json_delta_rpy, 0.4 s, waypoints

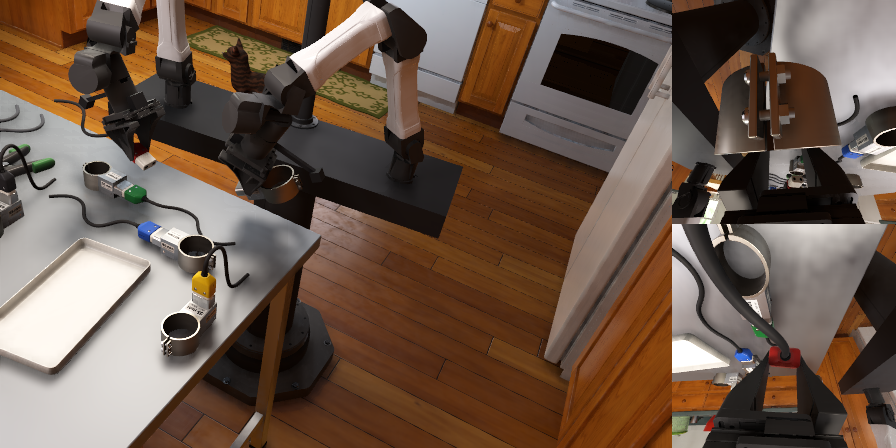R 365 -210 898, 9 52 -85, -96 28 8, 35. L 321 35 882, -7 -45 -89, 97 17 -16, 40. Camera 1252 424 1581, -78 -17 -60, -33 93 17

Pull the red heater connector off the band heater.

{"right": {"position": {"x": 58.3, "y": 19.9, "z": 1.6}, "rotation": {"roll": 1.4, "pitch": -1.8, "yaw": -7.1}, "grip": 0.34}, "left": {"position": {"x": 13.0, "y": -45.5, "z": -15.9}, "rotation": {"roll": -12.2, "pitch": -6.3, "yaw": -3.6}, "grip": 0.39}}
